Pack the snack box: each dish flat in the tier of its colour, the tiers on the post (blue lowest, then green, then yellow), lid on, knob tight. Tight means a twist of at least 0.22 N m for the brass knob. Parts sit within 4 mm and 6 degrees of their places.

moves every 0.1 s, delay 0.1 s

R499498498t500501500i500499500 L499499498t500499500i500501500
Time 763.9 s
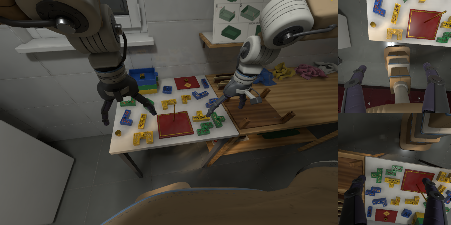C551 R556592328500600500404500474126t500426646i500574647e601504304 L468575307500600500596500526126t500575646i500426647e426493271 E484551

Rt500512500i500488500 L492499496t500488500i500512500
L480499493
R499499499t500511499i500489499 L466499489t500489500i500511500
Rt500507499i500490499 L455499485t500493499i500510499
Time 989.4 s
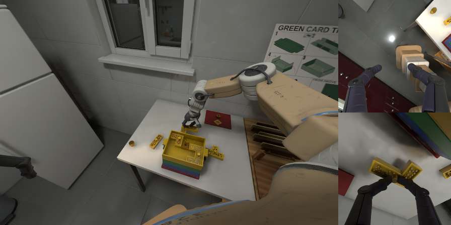C543 R531644374495598519404500472009t500487645i500513646e569545332 L404578273500600500590500543059t500538646i500462646e378502227 E474543

R488445485495485499500e500463499
R482450479494479499500
R476460470494471500500
R471468463495464501500
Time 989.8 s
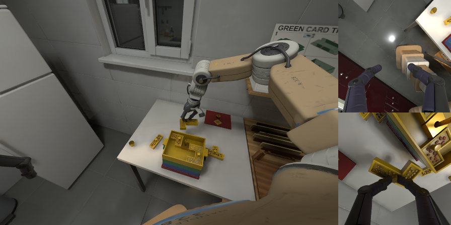C543 R523621366491599510417498444009t500487645i500513646e571528331 L404578273500600500590500543059t500538646i500462646e378502227 E474543

R470480457500460502500
R470489453504458504500
R472497451505456504500e495493499
R474502449505455502500e487496501
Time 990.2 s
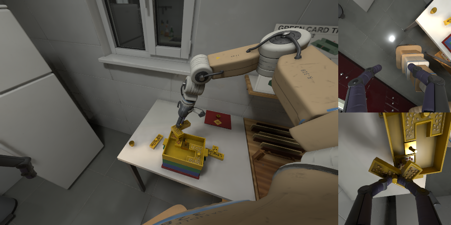C543 R512616350484598506456498410009t500487645i500513646e571524330 L404578273500600500590500543059t500538646i500462646e378502227 E474543

R478508452502457501500e483500502
R482513459499462501500e481504502
R489517473498474501500e486511503
R495516488499488501500e492512503
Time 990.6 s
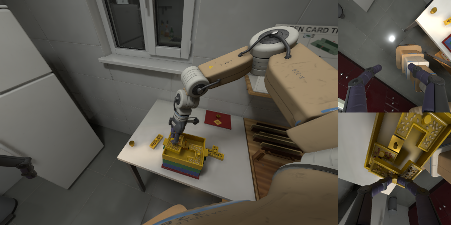C543 R503621331481598498515500401009t500487645i500513646e564523331 L404578273500600500590500543059t500538646i500462646e378502227 E474543

R499510495
hold
hold
hold
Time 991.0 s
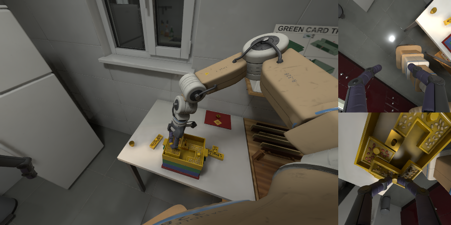C543 R502625329481598496521500402009t500487645i500513646e562527332 L404578273500600500590500543059t500538646i500462646e378502227 E474543

R498501498
R495504497
R496506497
R499507499
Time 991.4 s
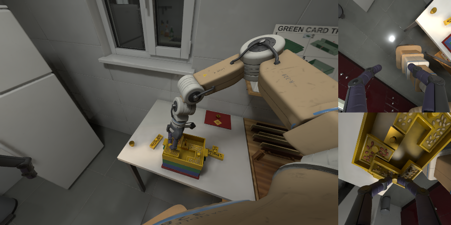C543 R501627328481598496521500402009t500487645i500513646e561528332 L404578273500600500590500543059t500538646i500462646e378502227 E474543

R501510499
R501512499
R501511498501500500500
R501507498
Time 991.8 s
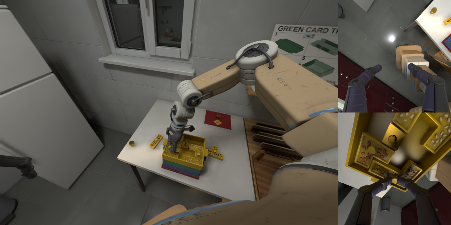C543 R501631328481598496520500402009t500487645i500513646e560531332 L404578273500600500590500543059t500538646i500462646e378502227 E474543

R500503498
hold
hold
hold
